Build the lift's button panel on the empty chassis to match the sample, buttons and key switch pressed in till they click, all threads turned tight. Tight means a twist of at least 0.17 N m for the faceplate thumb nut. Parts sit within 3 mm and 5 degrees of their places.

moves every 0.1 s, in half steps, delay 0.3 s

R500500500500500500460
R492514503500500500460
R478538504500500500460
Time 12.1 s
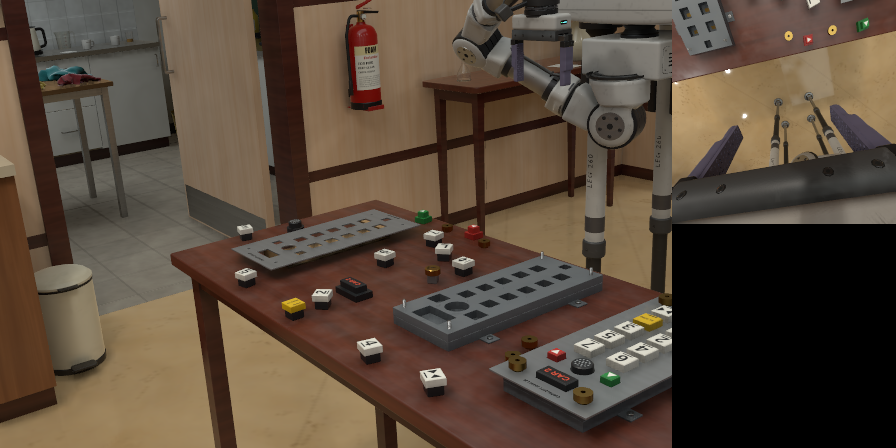C518 R600572659500600500443500582110e581558737

R460566507e494536529
R447588510500502500460e508536546
R441602513500502500460e512538551
R437608513500502500460e516534551
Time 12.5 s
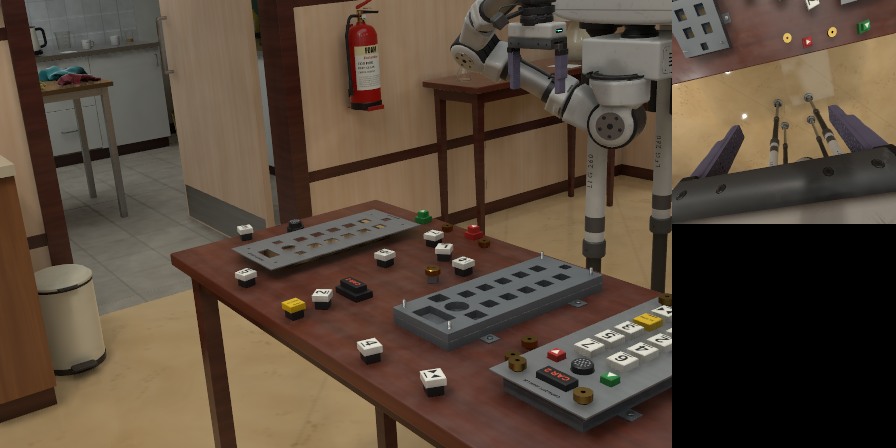C518 R597578660500600500443500582099e580561738

R435608513e507544540
R437608513500502500500e507538534
R437608513e510528529
R437608513500502502500e502538522
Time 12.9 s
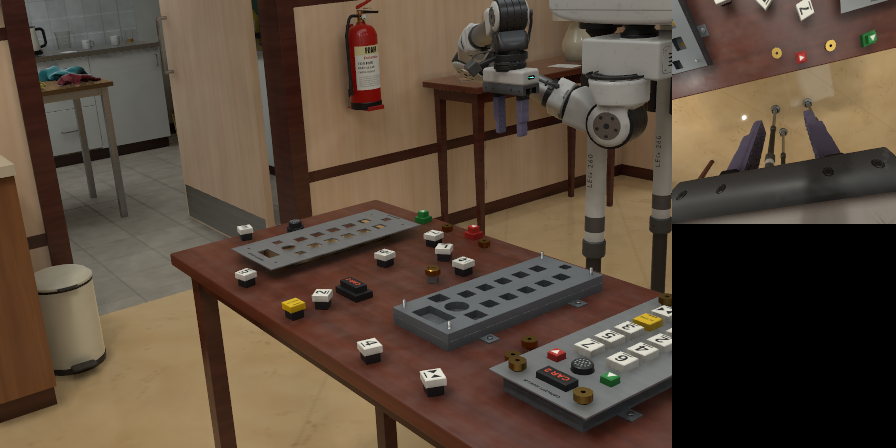C518 R584600662500600500445500583041e582569748

R445600511e493550515
R460590507e493546511
R476574504
R490558501
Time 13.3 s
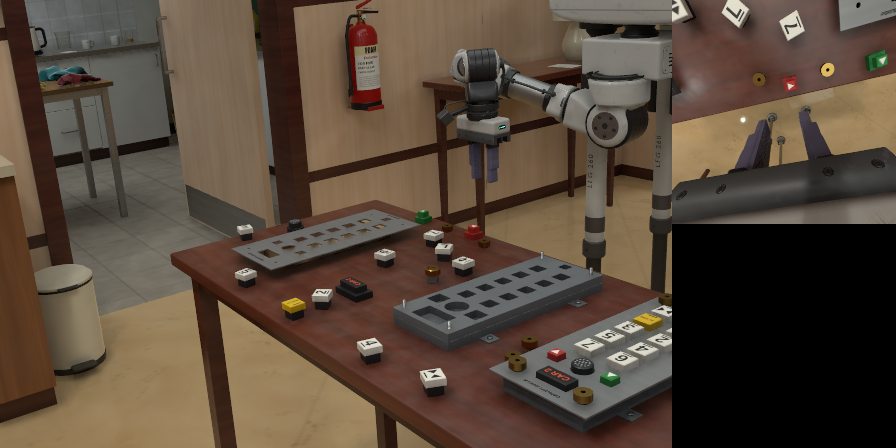C518 R570624665500600500445500584037e582577754

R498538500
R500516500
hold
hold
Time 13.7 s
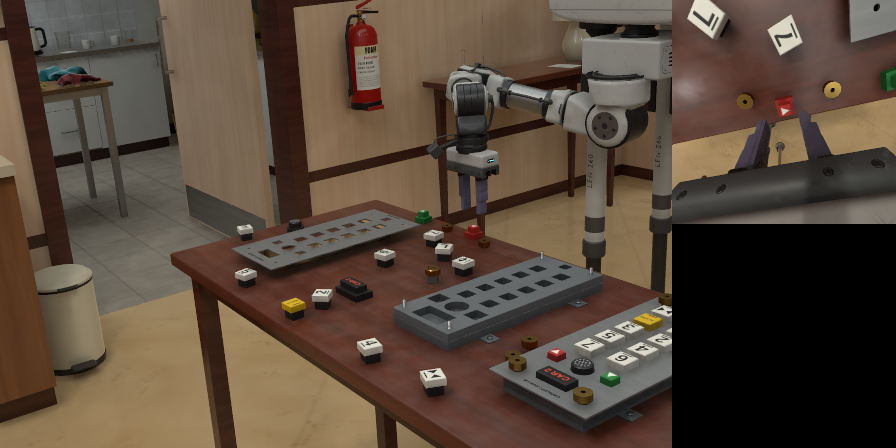C518 R566639666500600500445500584037e581586756

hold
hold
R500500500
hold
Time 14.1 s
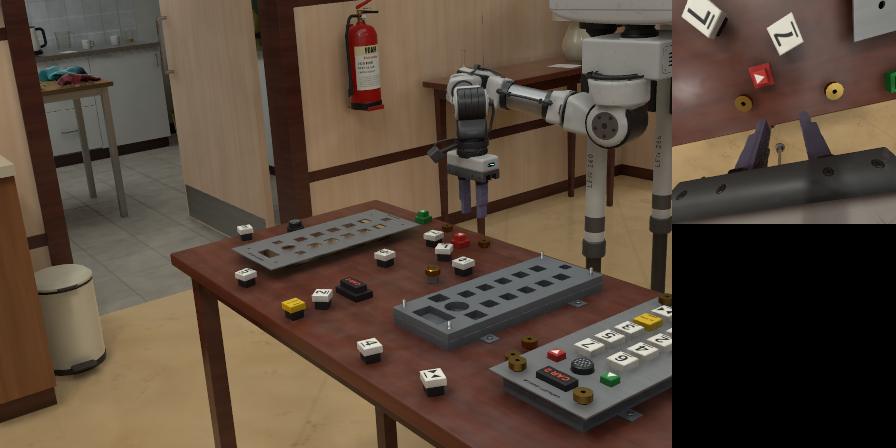C518 R566640666500600500446499584037e581587756

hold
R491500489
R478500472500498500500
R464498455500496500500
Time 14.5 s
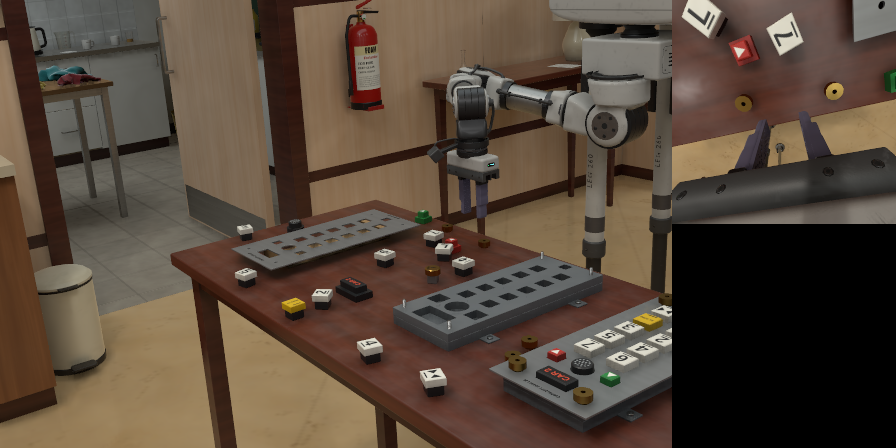C518 R566640666500600500446499584037e581587756

R455498446500496500500
R460498449500496500500
R471498462
R484498479498498500500
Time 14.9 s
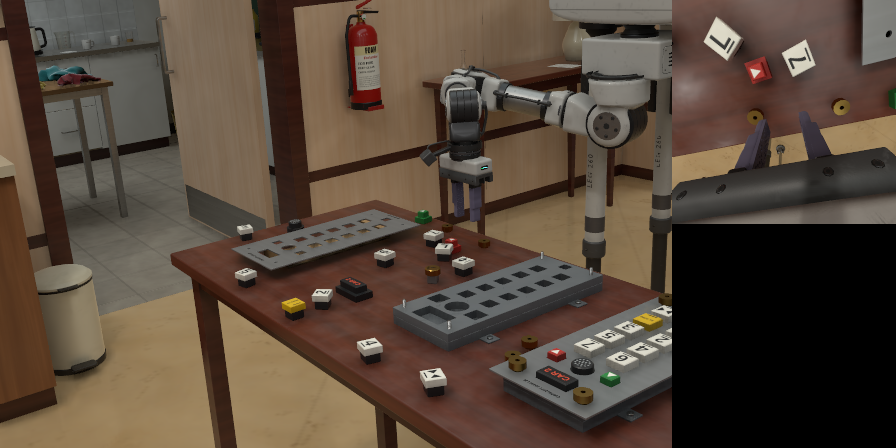C518 R560639659500600500444500583037e577587750

hold
hold
R491500491500496500500
R482500481500494500500
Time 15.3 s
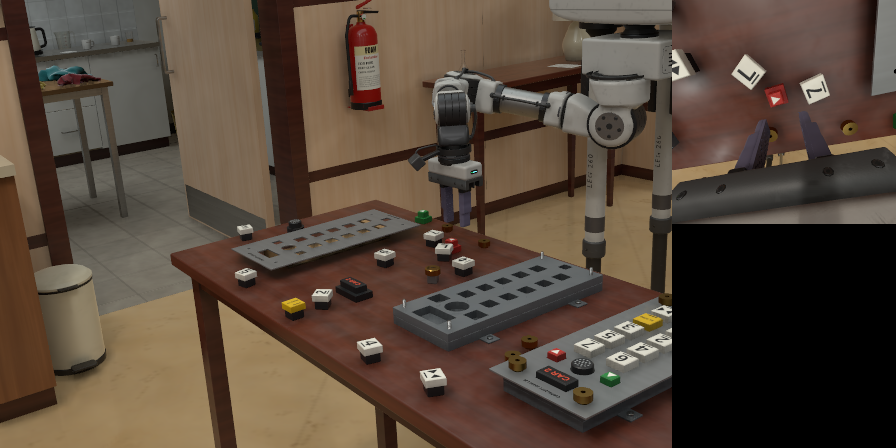C518 R555639652500600500443500582037e571587742

R480504480500494500500
R485506483500494500500
R491504491
hold
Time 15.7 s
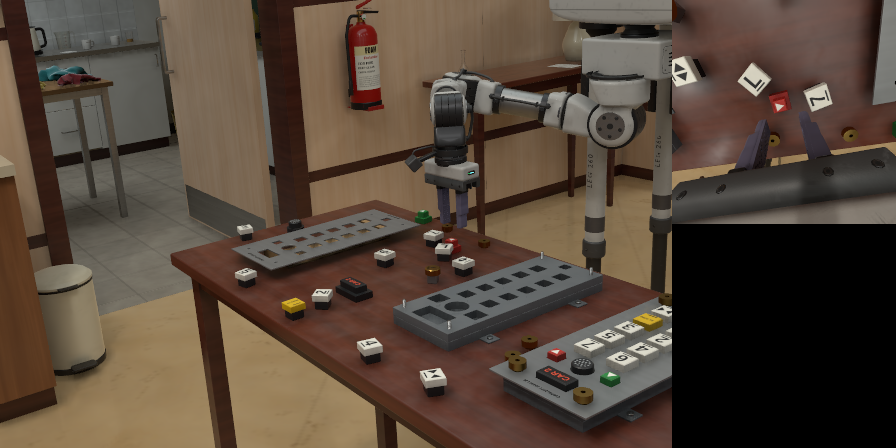C518 R553639649500600500440500580037e570587739

hold
hold
R500518500
R500536500
R500542500
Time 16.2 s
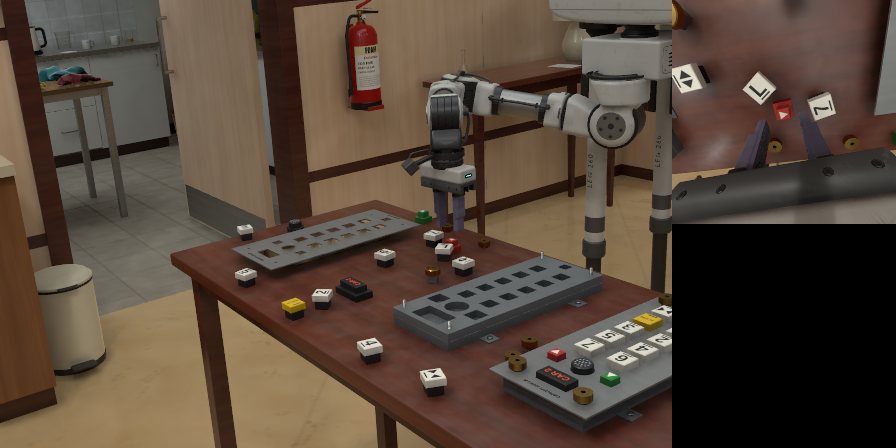C518 R551640647500600500438500579037e569587737

R500534500
R502520500
hold
R500500500
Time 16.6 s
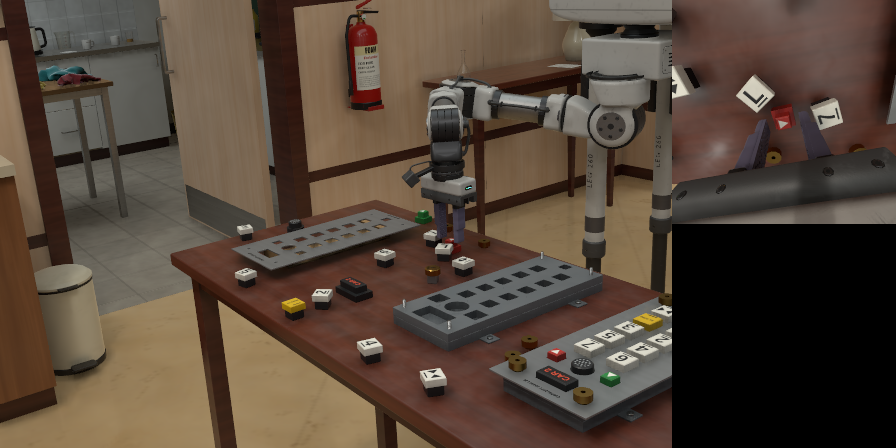C518 R551647648500600500439500579037e569590737

R500498500500498502473
hold
R500500500500500500500
hold
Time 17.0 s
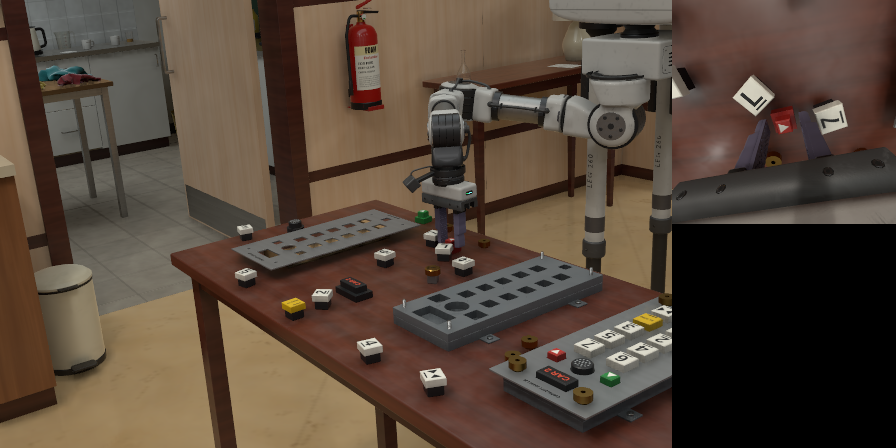C518 R551648647500600500438500579037e569592737

hold
hold
hold
hold
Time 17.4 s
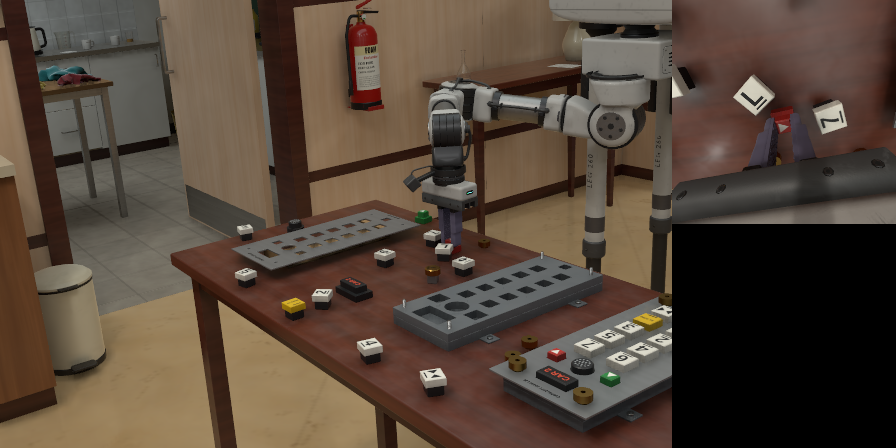C518 R551648647500600500438500579017e569591737

R500472500
R500440496500502500500
R496418476500514500500
R490416451502530500500
R483446413502554500500
R476482384500572500500
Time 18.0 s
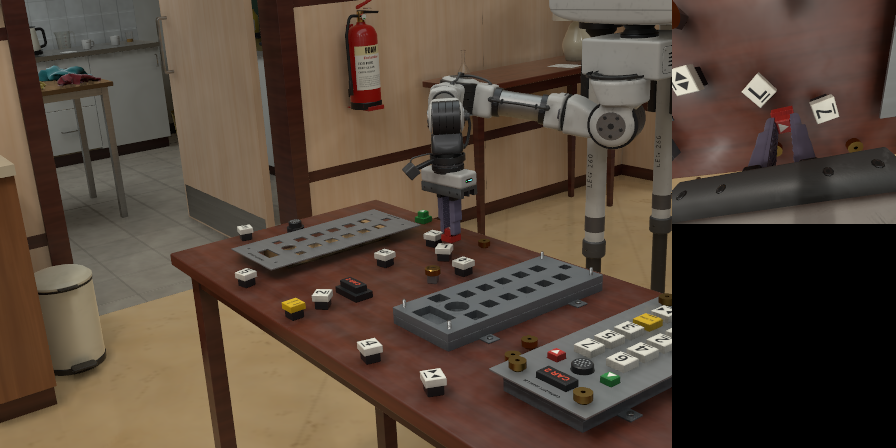C518 R551640647500600500440500580017e569588737

R473500372500580500500
R473502370500580502500
R475502368500580502500
R475502368500582502500
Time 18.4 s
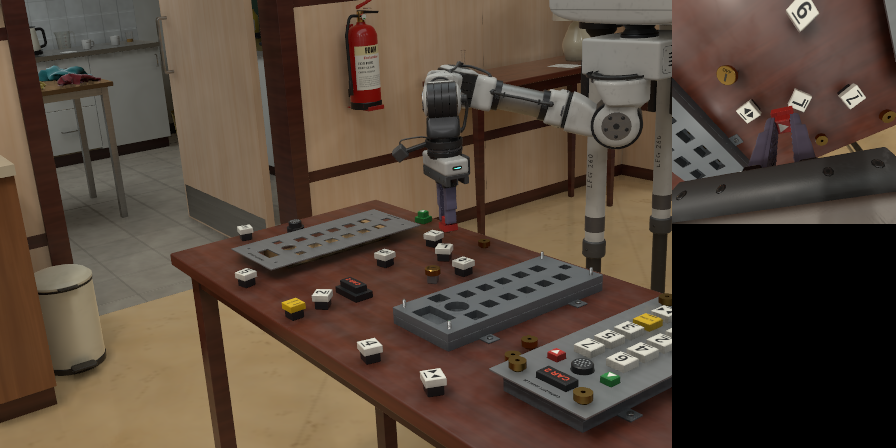C518 R547630626501600501479499598017e565580719

R473504368500582502500
R473504370498580504500
R476508378498576504500
R479514391500568502500
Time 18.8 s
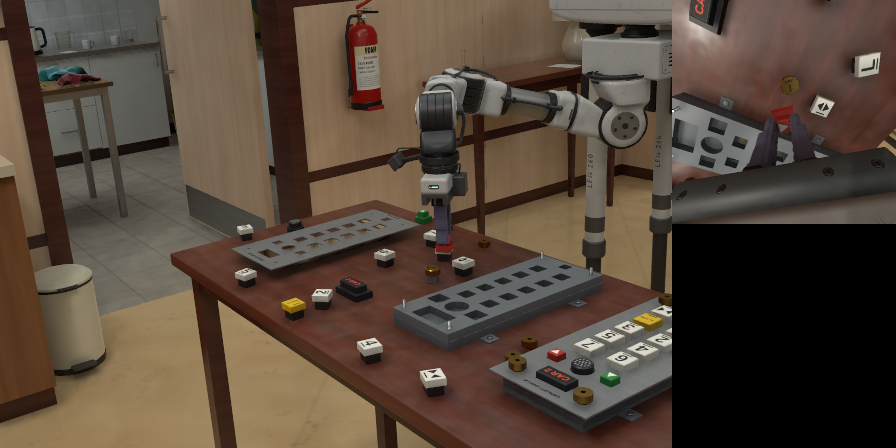C518 R542630598501600501538499592017e564578690

R486530429500546502500
R491542467500522502500
R493530491
R498512498
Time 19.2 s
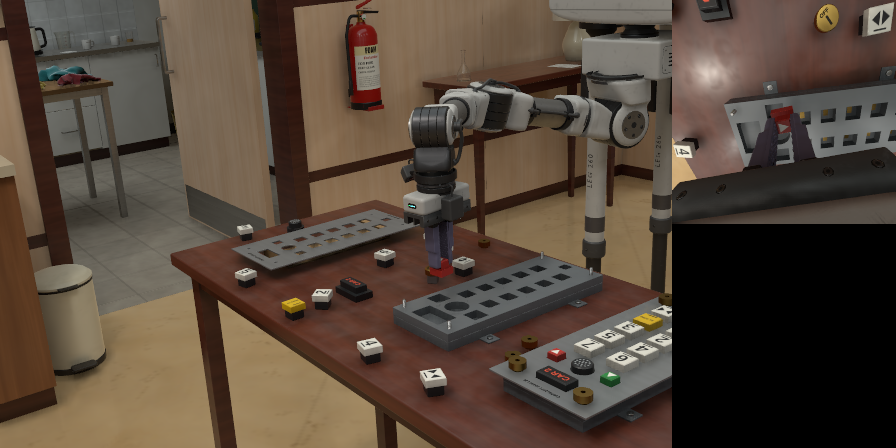C518 R539632573501600500580499561017e572582659

hold
hold
R496510502
R492518505
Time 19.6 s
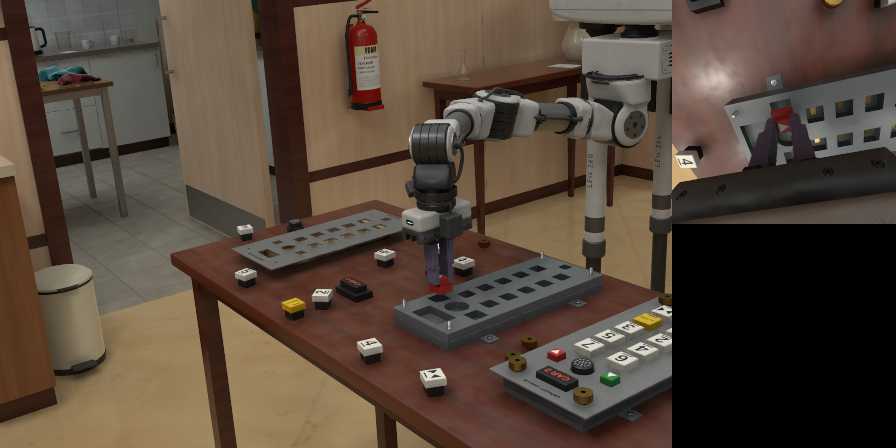C518 R538637571500600500583500556017e574585654

R494520502
R498516500
R500514500
R500516500
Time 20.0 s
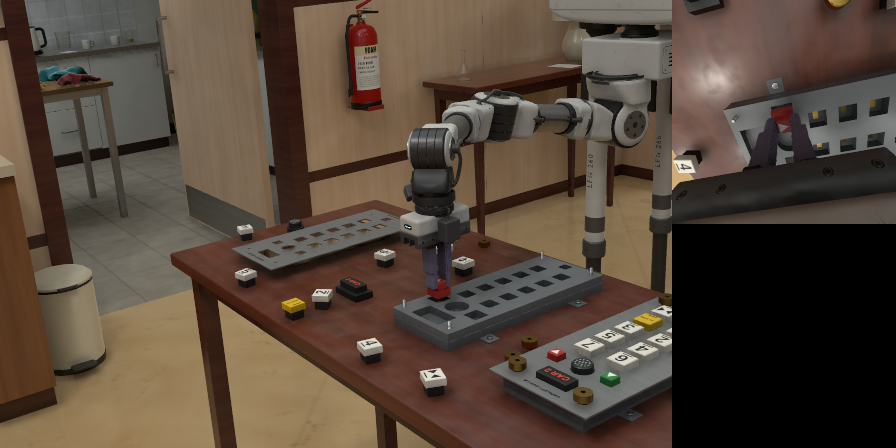C518 R537639572500600500583500556017e574586654

R500516500
R500514500
hold
hold
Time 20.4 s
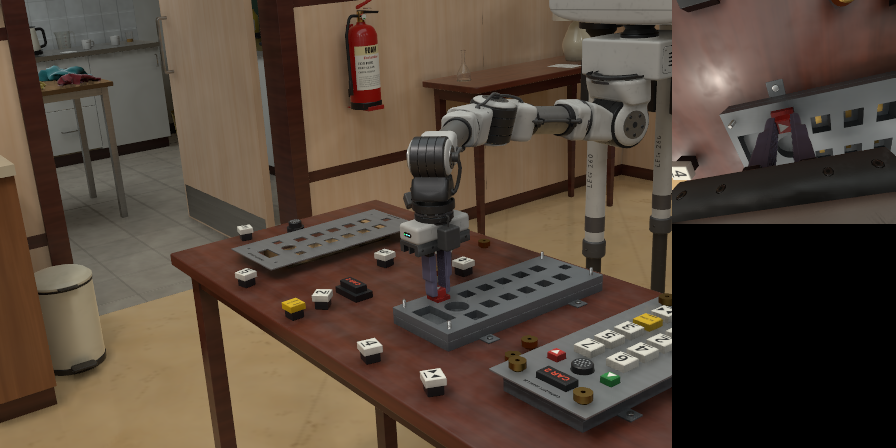C518 R537643571500600500583500556017e573588655

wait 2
R500502500500500500510
R500496500
R500472500
R500446500
R500436500
R500444500
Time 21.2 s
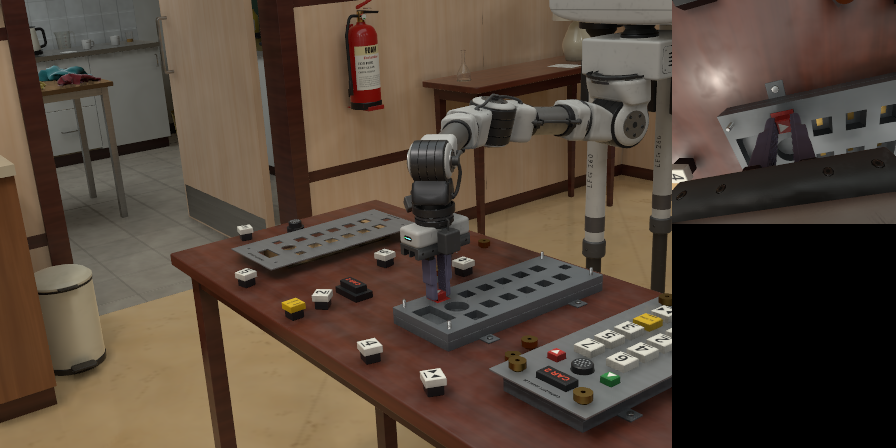C518 R537644572500600500583500556017e573588655

R500468500
R500490500
hold
hold
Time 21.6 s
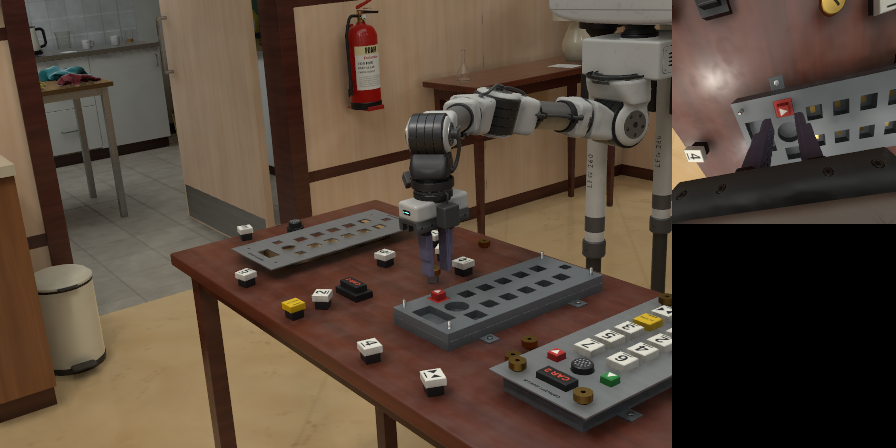C518 R537632572500600500583500556027e575583653

hold
B504504494
B510510484
B518517472
B525523462
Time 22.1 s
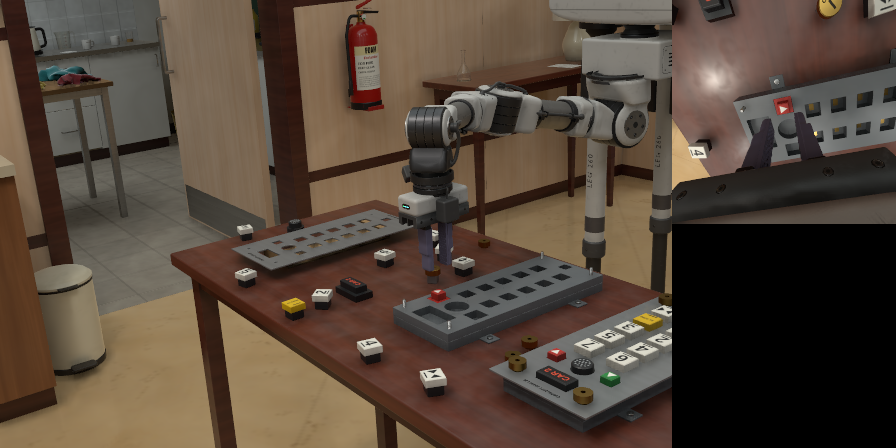C518 R537630572500600500583500556027e575583653

B531528453
B536532446
B540535440
B542537437
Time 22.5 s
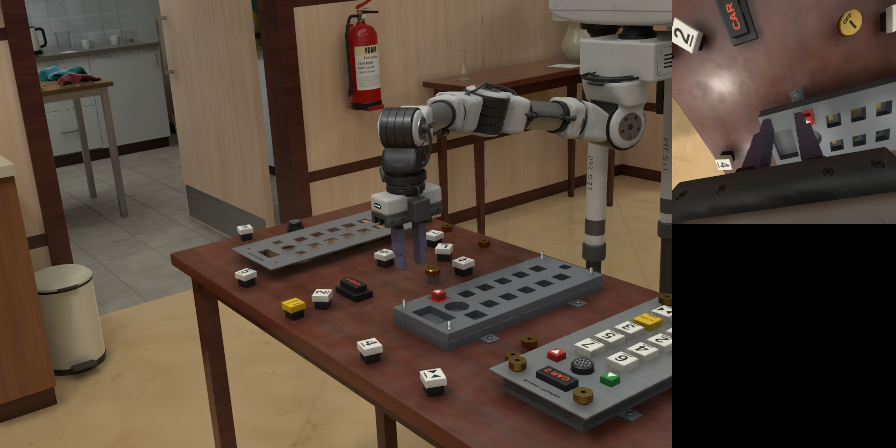C518 R523630575500600500587500550027e567583653

B542538436
B542537437
B540535440
B536532445
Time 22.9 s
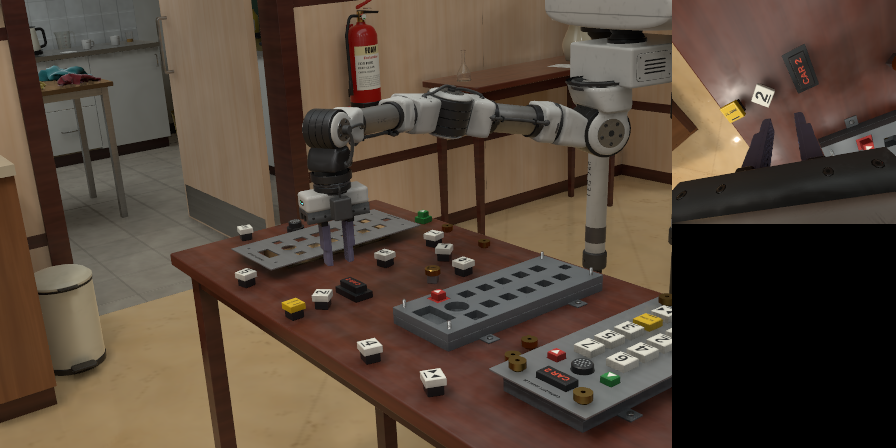C518 R491630587500600500594500534027e549583656

B531528452
B525523461
B518517471
B511511483
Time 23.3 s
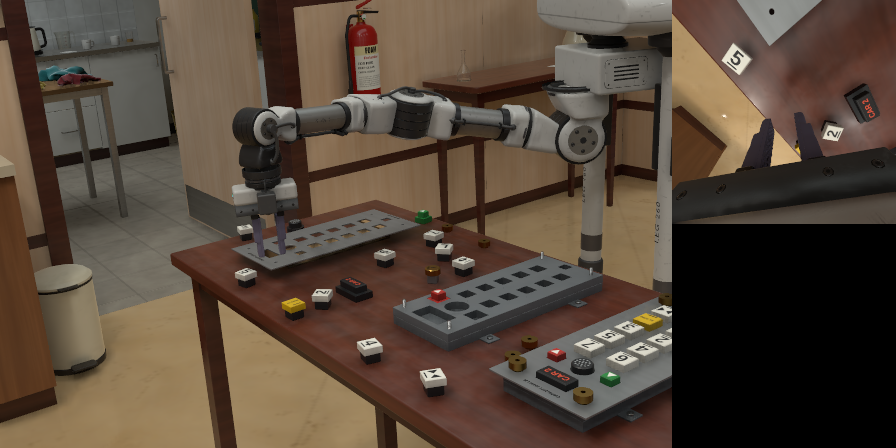C518 R462631605500600500599500516027e531583663

B504504493
hold
hold
hold
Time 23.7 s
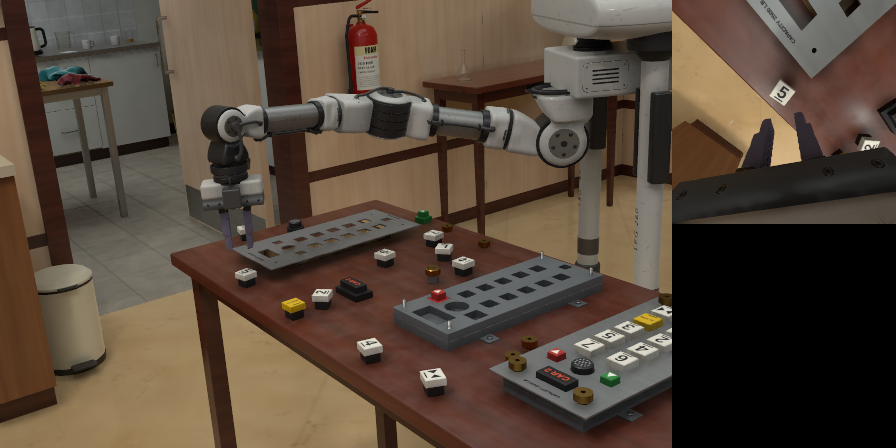C518 R448631616500600500600500507027e523583667

hold
hold
R502500504500500500521
R506500526500498500500
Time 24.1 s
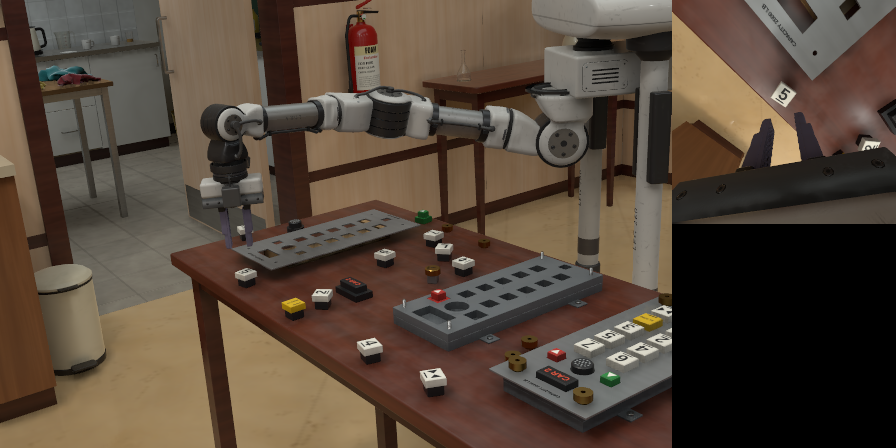C518 R448630617500600500600500507027e523583668

R512500553
R521498587500496500500
R529498608500494500500
R534498620500492500500
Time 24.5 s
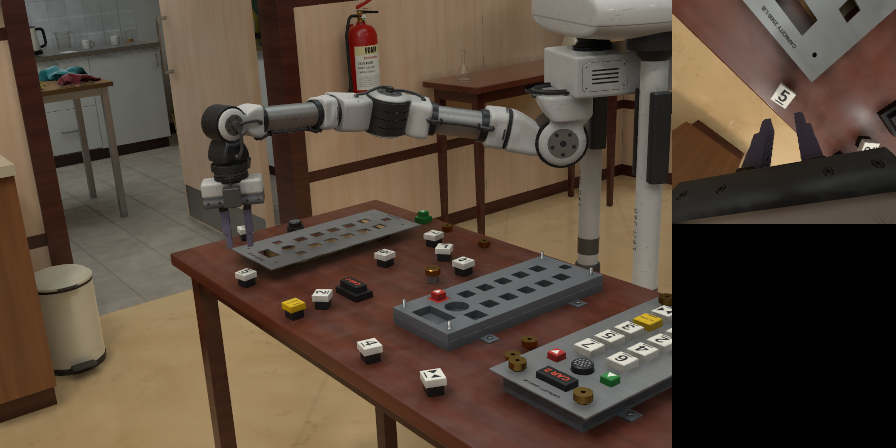C518 R449631617500600500600500507027e523582670

R534500622500492500500
R534500622498494498500
R532500622498494498500
R532500622500494500500
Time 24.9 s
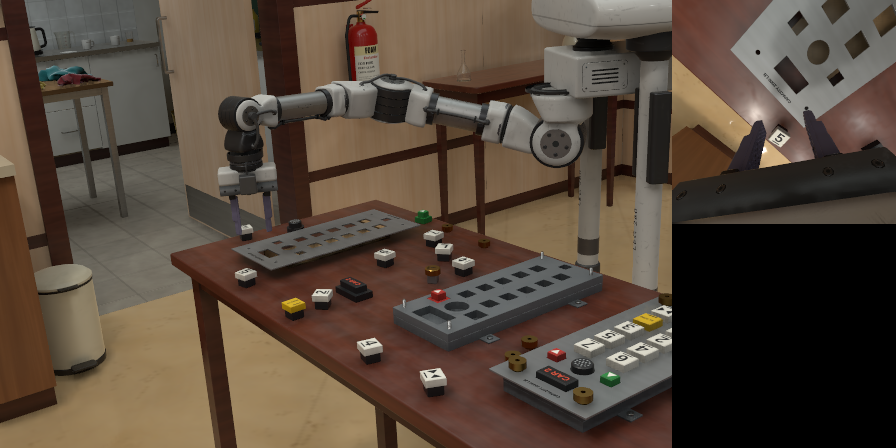C518 R454630640499600500599501512048e527579695

R532500622502494500500
R532500622500494498500
R532502618500492498500
R528514600
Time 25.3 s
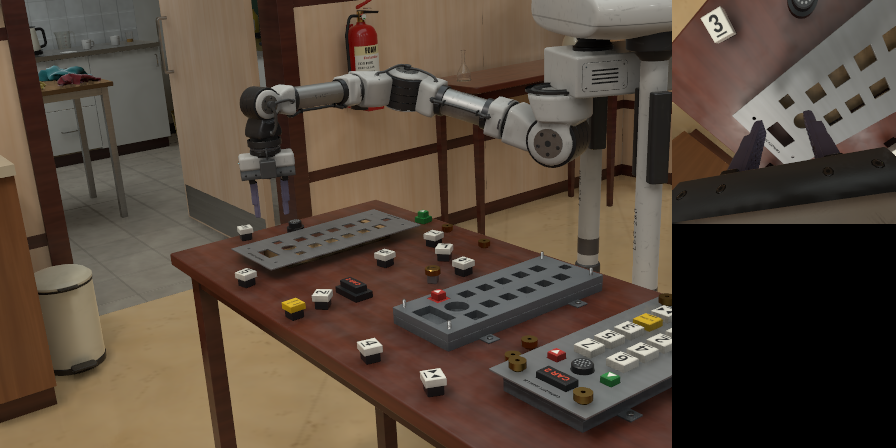C518 R460630667499600500599501516048e537578717

R522528576500496500500
R512542543
R503544518
R500528502
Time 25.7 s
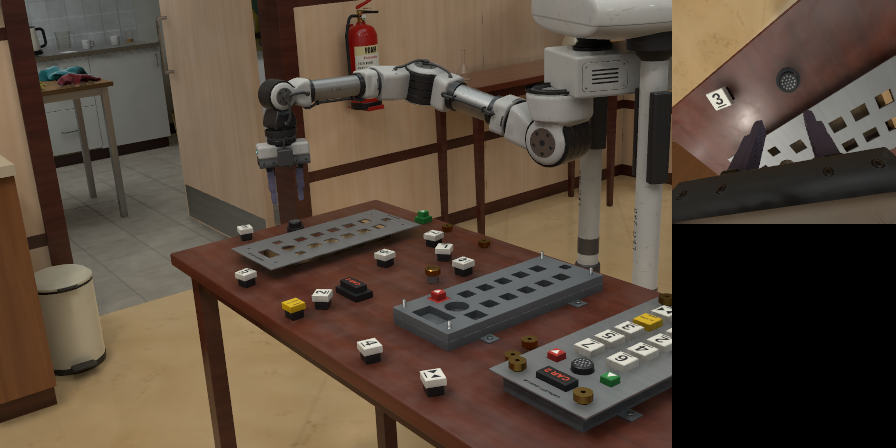C518 R467631692500600500598500521048e549578732

R500510500
hold
hold
R498518502
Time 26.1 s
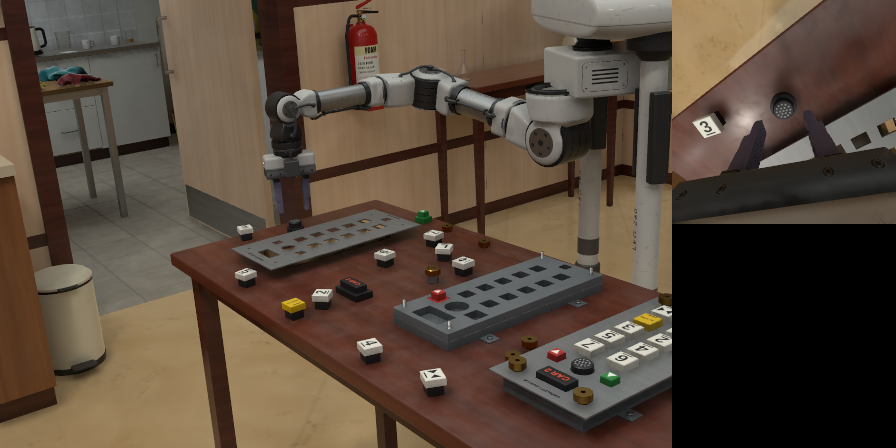C518 R468639698500600500598500522048e552582736

R499534506
R499538506
R500532502
R500520500
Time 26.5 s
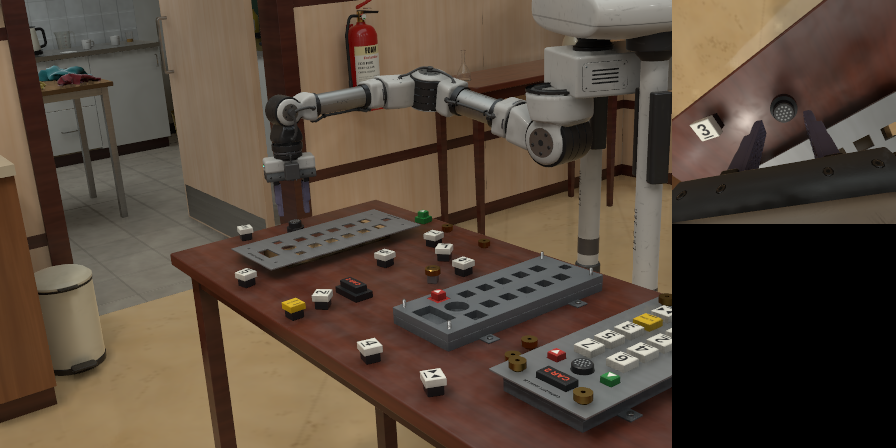C518 R468642698500600500598500522048e552583736

hold
hold
R500498500500502500474
hold
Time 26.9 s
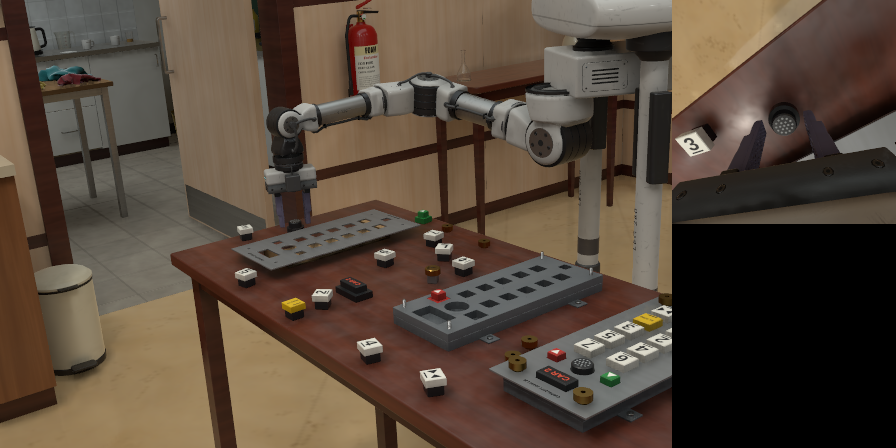C518 R468648699500600500598500522048e551586736

hold
hold
hold
hold
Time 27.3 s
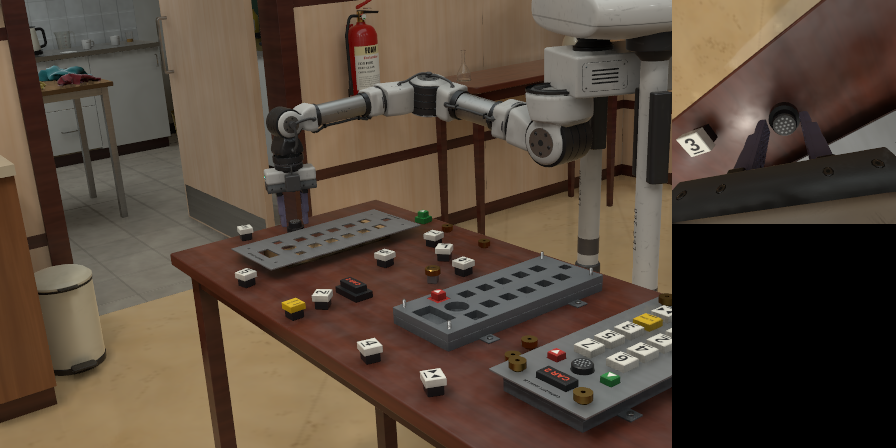C518 R468648699500600500598500521038e551586736

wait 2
R500472500
R502442496
R510420481
R523418458
R538446427500502498500
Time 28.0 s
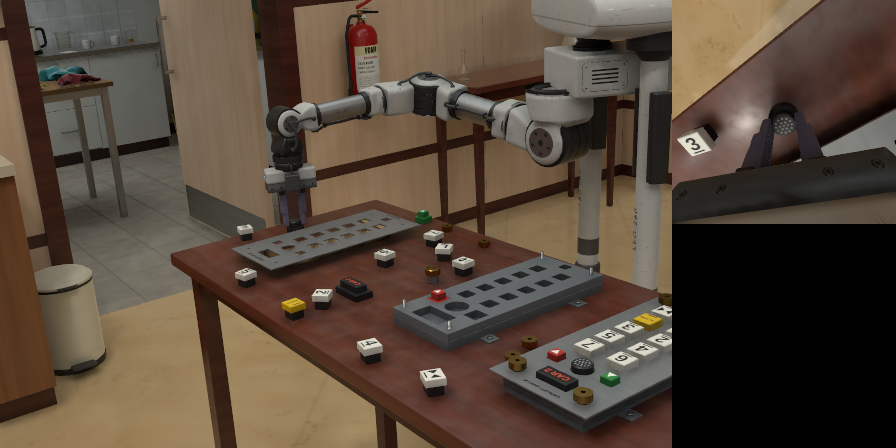C518 R468646699500600500598500521027e551585736

R552480399500504498500
R559498387500504500500
R561500387500504500500
R561500387500504498500
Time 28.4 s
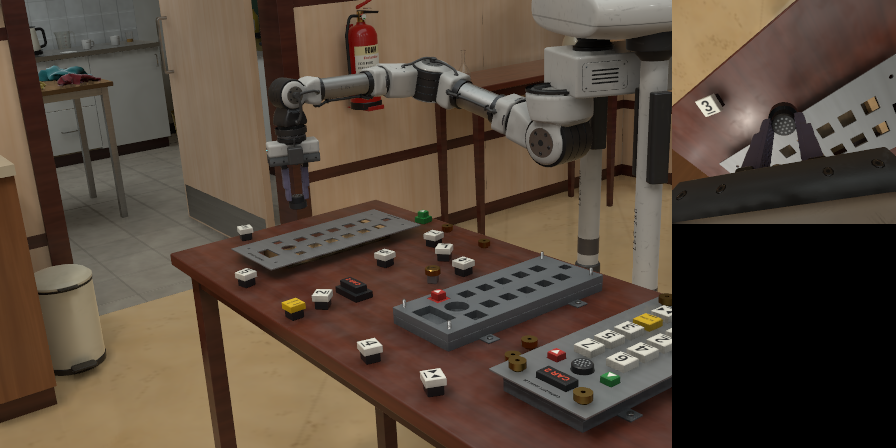C518 R473630690500600500598500521027e552577734

R561500387500504498500e473494470
R559500387500504500500e465508467
R559500387e463504461
R559500387500504500500
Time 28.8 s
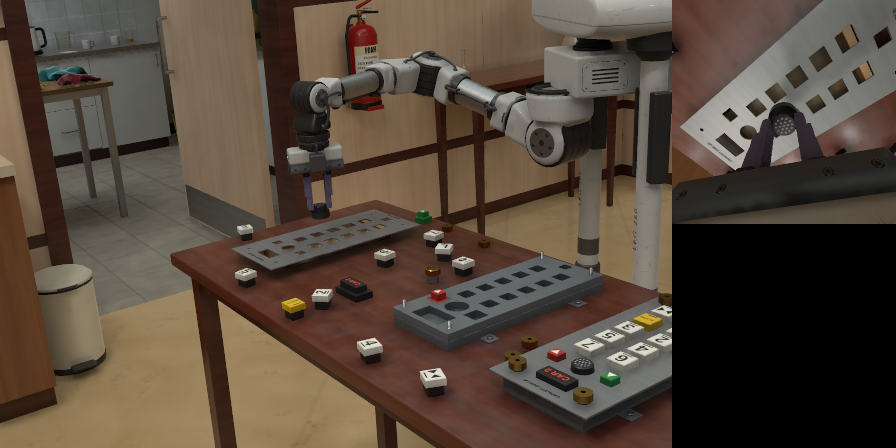C518 R486630665500600500598500518027e550573730

R559500387
R559500387498504500500e455510438
R559500387498504500500e450522432
R559500387
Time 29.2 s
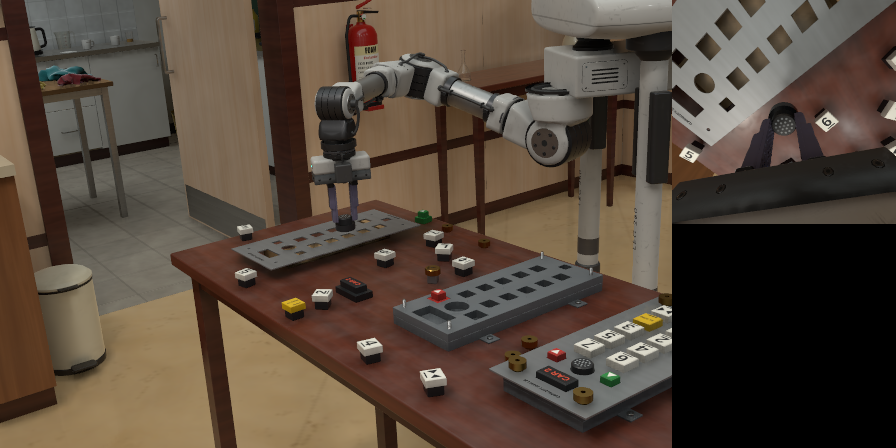C518 R500630641500600501599500515027e542572721

R561500387500504500500
R561500389
R559498389500504500500
R559498387e475504394
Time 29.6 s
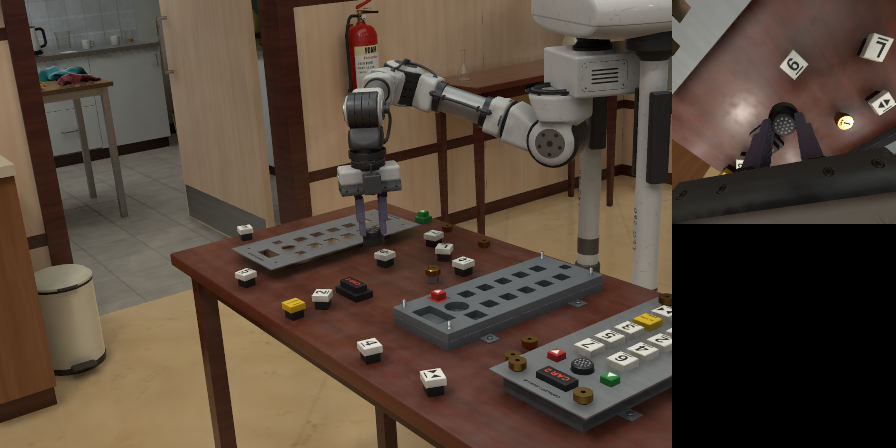C518 R513630616500600500599500512027e533574706

R559500387500504500500e475526390
R559502387498504500500e483524389
R557502389498504500500
R552510399
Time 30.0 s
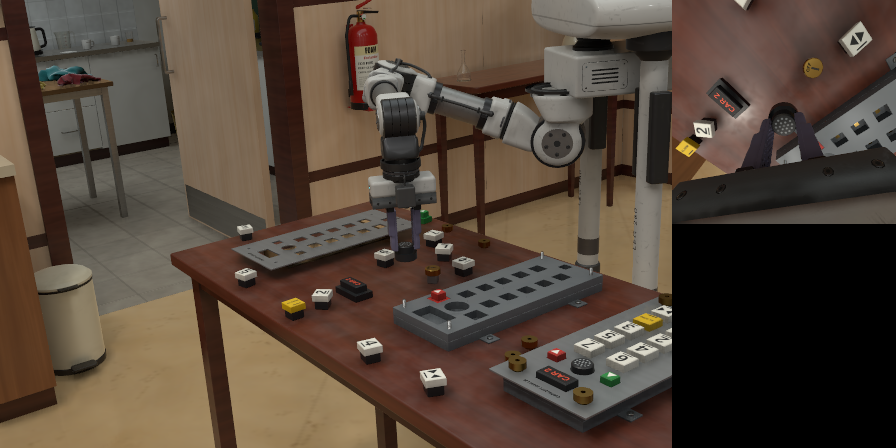C518 R527630592500600501600500510027e527572683

R543520416500502500500
R526534450
R510540481
R502528498
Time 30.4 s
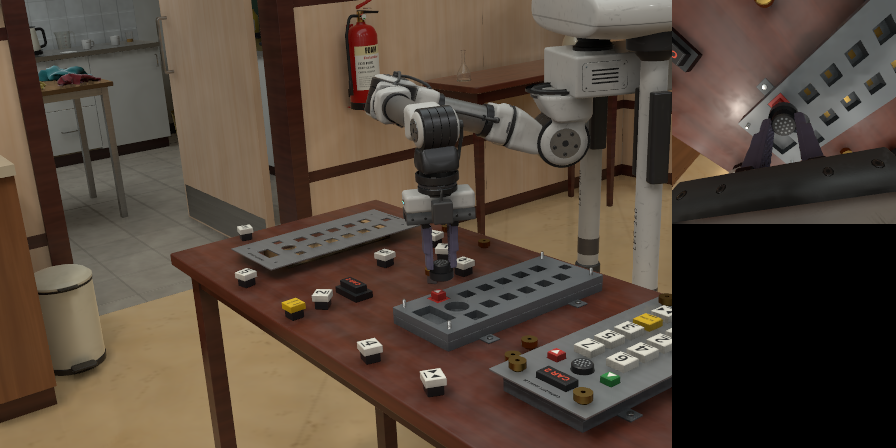C518 R540631569500600500600500507027e525575659

R500510500
hold
hold
R498504502
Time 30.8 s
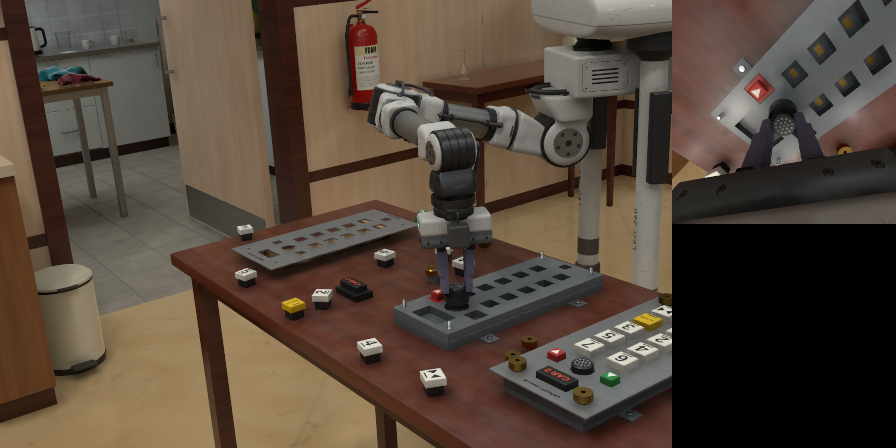C518 R543638562500600500600500506027e526578651

R498508502
R500512502
R500514500
R500514500
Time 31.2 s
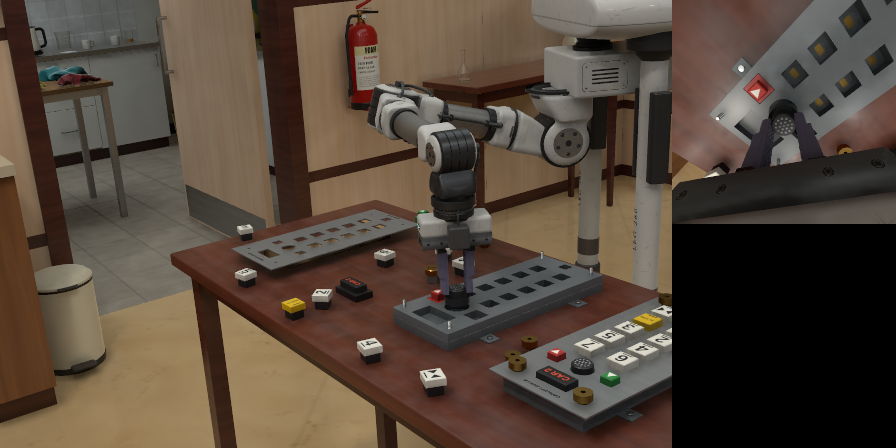C518 R543639562500600500600500506027e526578652

R500516500
R500514500
R500512500
R500508500
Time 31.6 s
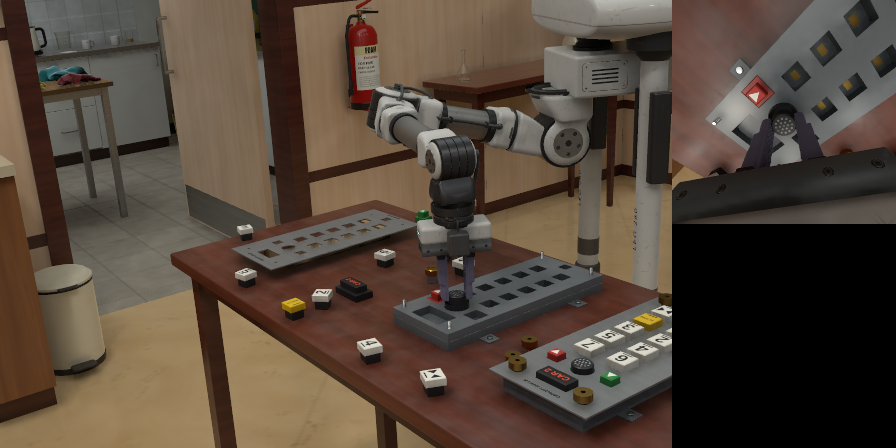C518 R543642562500600500600500506027e525579652

hold
hold
R500502500
R500500500500500498512
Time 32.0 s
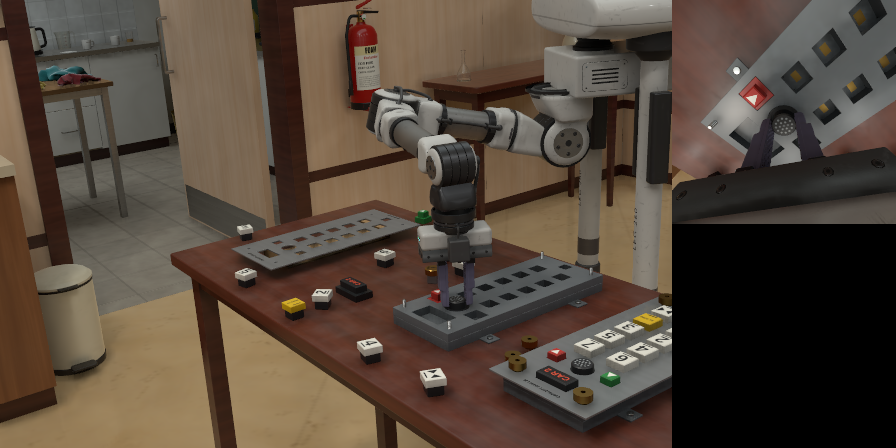C518 R543644562500600500600500506027e525580652

hold
hold
hold
hold
hold
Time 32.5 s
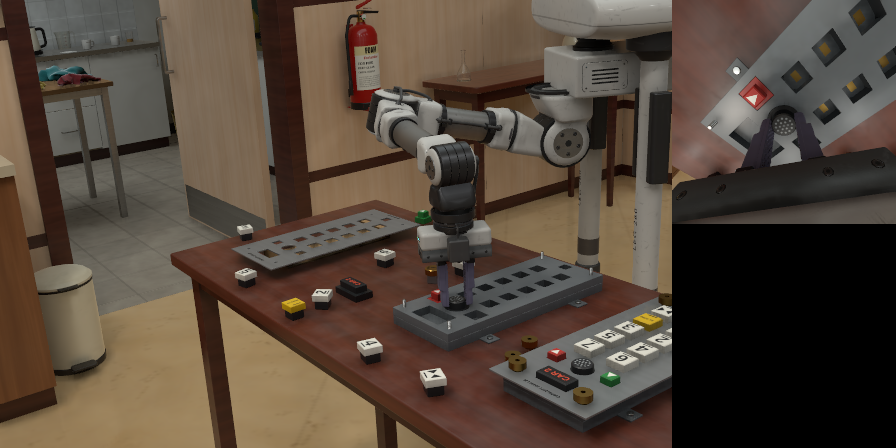C518 R543644562500600500600500506027e525581652

R500496500
R500474500
R496450504500502500531
R476438522500518502500
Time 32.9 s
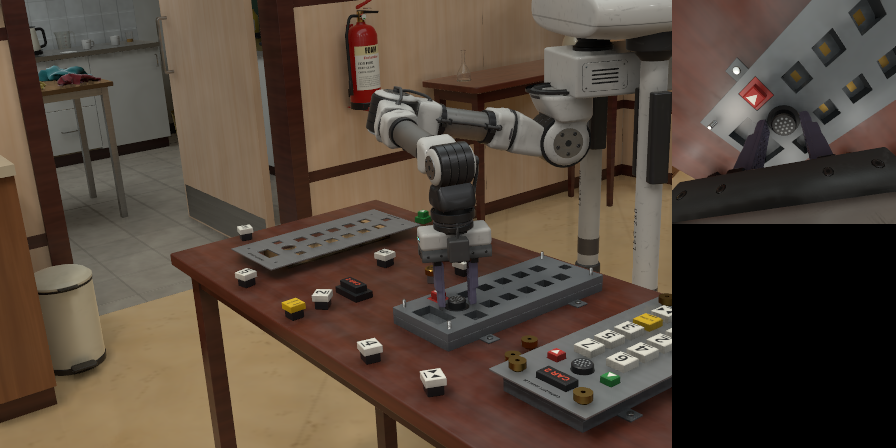C518 R543644562500600500600500506039e525581652

R452442544500536500500
R429464564500550500500
R416490577500560500500
R411500582500564500500
